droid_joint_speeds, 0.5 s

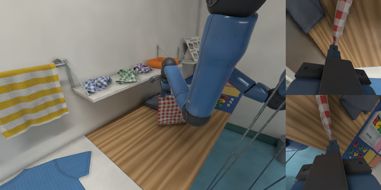R joints -27 7 115 -8 -103 -54, 487 -48 1047, 35 1 -94, 91 -23 34, 2. L joints -5 9 112 -3 -101 -99, 539 184 1046, 35 1 -94, -92 22 -33, 2. Torso joints 814. Base. Camera -195 499 1408, 89 -22 -41, -27 -96 -6

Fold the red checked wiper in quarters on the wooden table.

[-0.15, -0.21, 0.00, 0.02, 0.05, 0.18, 1.00, 0.05, -0.26, 0.07, 0.04, 0.04, -0.03, 1.00, 0.000, 0.000, 0.000, 0.000]
